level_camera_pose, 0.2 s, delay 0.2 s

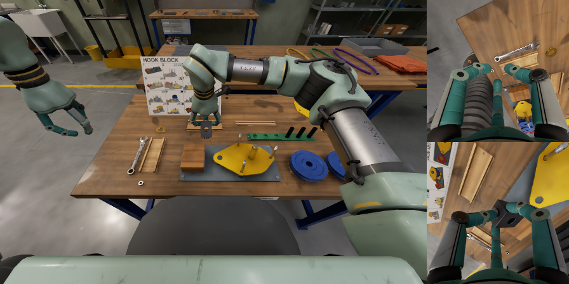R -28 376 422, -1 97 26, 3 26 -97, 29, tips 0 -11 140, 27 9 145, -26 9 146. L -405 311 312, 0 100 0, -17 0 99, 28, tips 0 22 146, 19 -11 147, -19 -11 146. Base. Head 0 50. Camera 1365, 0 77 64, 100 0 0
R493594355499597526503526403029t500500500i500500500m500500500 L399578328500600500483500599028t500500500i500500500m500500500 B500500500 E500500

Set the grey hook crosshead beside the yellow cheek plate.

R497592350485591539532542415013t500506497i453486464m548486464 Lm500501500
